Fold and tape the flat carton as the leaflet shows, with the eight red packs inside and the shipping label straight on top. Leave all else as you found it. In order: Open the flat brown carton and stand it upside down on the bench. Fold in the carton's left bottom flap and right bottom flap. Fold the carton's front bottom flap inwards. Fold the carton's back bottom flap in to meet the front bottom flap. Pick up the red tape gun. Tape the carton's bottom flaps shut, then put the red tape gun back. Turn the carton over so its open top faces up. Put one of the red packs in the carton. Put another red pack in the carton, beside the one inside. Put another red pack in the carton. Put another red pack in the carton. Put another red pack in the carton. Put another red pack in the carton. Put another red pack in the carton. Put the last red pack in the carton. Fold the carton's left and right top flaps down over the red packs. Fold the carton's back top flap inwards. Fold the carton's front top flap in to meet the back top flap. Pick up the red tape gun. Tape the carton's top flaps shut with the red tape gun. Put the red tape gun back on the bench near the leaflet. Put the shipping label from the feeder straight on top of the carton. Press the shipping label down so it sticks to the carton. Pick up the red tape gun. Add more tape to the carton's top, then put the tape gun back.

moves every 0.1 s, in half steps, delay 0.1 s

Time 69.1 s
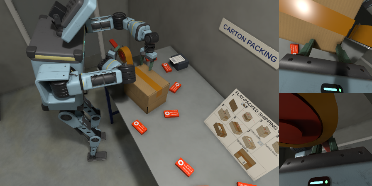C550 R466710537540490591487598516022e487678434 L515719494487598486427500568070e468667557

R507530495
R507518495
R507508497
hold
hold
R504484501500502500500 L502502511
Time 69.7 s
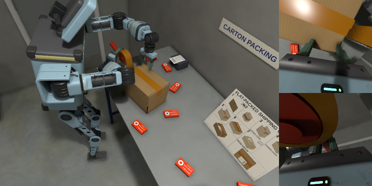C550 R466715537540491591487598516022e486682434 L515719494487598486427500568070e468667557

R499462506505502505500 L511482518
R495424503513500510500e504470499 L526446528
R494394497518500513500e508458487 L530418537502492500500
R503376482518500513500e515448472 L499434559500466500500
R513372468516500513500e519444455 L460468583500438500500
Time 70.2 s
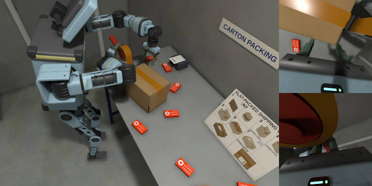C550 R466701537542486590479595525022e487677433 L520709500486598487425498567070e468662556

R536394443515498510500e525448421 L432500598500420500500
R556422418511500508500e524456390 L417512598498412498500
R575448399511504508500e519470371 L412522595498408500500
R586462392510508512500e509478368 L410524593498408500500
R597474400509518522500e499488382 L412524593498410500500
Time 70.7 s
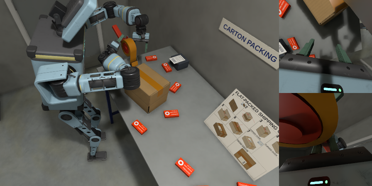C550 R477676520545479587469588537022e493665410 L503707525500598481400500501070e446661588

R610476406509528532500e492492399 L411524599498410500500
R616478409512536538500e487490417 L416520596500416500500
R620484410512540540500e485490431 L424520583500424502500
R618486410512540540500e483486441 L446512558500444500500
R618492406513542545500e483484445 L466510537500464502500
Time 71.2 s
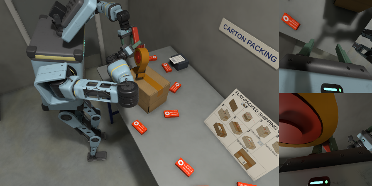C550 R506669494571488570457571556022e491662383 L480712549515598486429501430070e413664607

R610498398515544543500e482486450 L485506518500484502500
R605502391515546543500e481488452
R592514383518546541500e481496454
R580522377520548540500e481500454
R567530371520550538500
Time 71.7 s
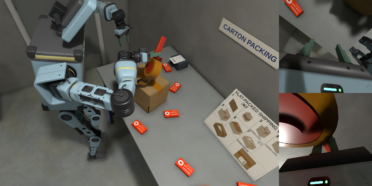C550 R535670466593513536462543582022e486660369 L476714554517598488442500419070e406665609

R555538369521550536500
R542548367521550534500
R531552367521550532500
R523558368520550529500
R515562367520550528500
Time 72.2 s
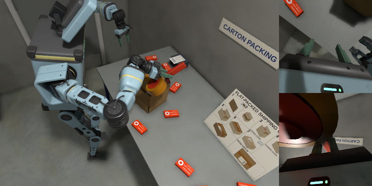C550 R549681430591540497496516599022e480664357 L476713554517598488441500419070e406665609

R505566369522552526500e472514461
R496568372523554524500e470514463
R487572376521552522500e471518467
R481576377521552522500e469520467
R472582382521552522500e469522469
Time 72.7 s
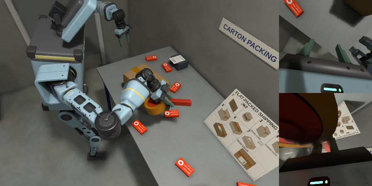C550 R549701392568564466546499589022e470670344 L476713554517598488441500419070e406665609

R465580387520554517500e467520468
R457584390518554517500e466518470
R452586395518552515500
R452584397518552513500
R449584401518552515500
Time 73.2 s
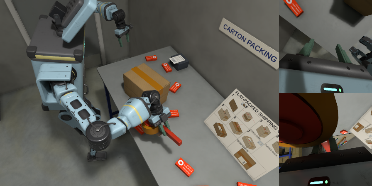C550 R539724361537580452583495555022e460675336 L476713554517598488441500419070e406665609

R452580407518548515500
R456572418517544511500
R467552440513532508500
R479530464509520506500
R490512486506510503500
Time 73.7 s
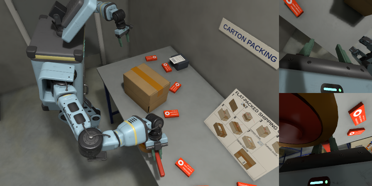C550 R528743340510588454598498519022e454679332 L476713554517598488441500419070e406665609

R496502497
hold
R500496502502500502500
hold
hold
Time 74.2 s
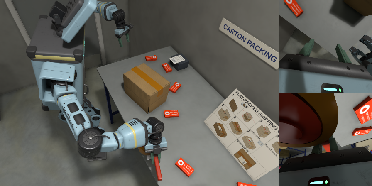C550 R528744339508589454599499516022e454679332 L476713554517598488441500419070e406665609

R500498500504500503500
B501498502
B501494506
B502490511
B503485516
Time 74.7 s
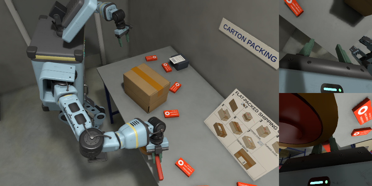C550 R531744339508589455598500517022e458679331 L475714554517598488443500418070e404665607

B504481520
B505478523
B505475527
R500498502 B506472530
B507469533
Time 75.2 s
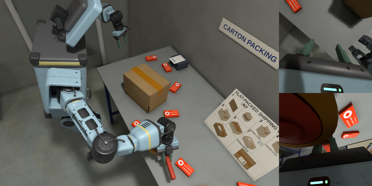C550 R544744340511589456597500525022e470679327 L472714550518598489449500414070e398665598

B508467536
B508465538
B508464539
B508462541
B509462541
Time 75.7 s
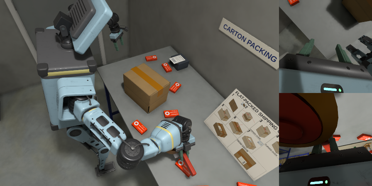C550 R570744345518589458592500540022e501679321 L466713541519598492463500407070e385665576

B509462541
B509462541
B509463540
B508465538
B507467536
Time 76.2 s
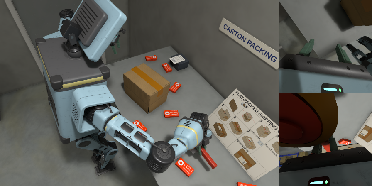C550 R593744353524589461585500552022e525679320 L463713532520598495477500403070e378665558

B507468534
B507470532
B506474529
B505478525
B504480521
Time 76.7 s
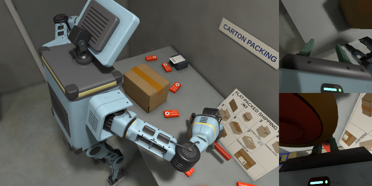C550 R613744363528589464578500563022e552679322 L461713524521598498489500401070e373665537

B503484517
B502488512
B502492508
hold
hold
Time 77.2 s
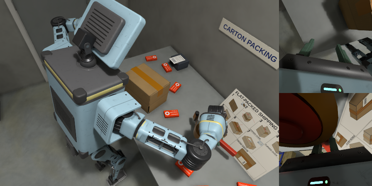C550 R619744367530589466575500566022e560679323 L460713522521598499493500400070e372665531

hold
hold
hold
hold
hold
